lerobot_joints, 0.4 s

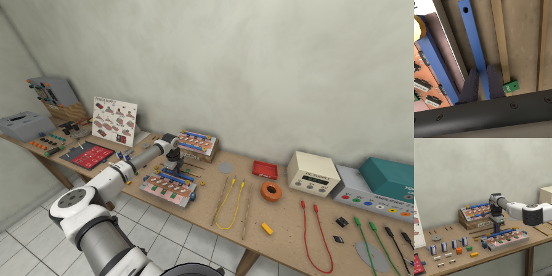R joints -48 86 95 93 94 85 -99, 785 11 20, 0 -1 -100, 80 -60 1, 17. Torso joints 603. Base. Camera 255 -22 631, 78 -21 -59, -25 -97 0
{"j1.pos": -47.8, "j2.pos": 86.2, "j3.pos": 95.2, "j4.pos": 92.9, "j5.pos": 93.9, "j6.pos": 84.6, "j7.pos": -98.5, "grip.pos": 15, "t1.pos": 603.5, "forward.pos": 0.0, "left.pos": 0.0, "turn_left.pos": 0.0}

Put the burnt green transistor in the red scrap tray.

{"j1.pos": -48.0, "j2.pos": 87.6, "j3.pos": 93.8, "j4.pos": 93.4, "j5.pos": 92.4, "j6.pos": 86.0, "j7.pos": -98.7, "grip.pos": 27, "t1.pos": 603.6, "forward.pos": 0.0, "left.pos": 0.1, "turn_left.pos": 0.0}
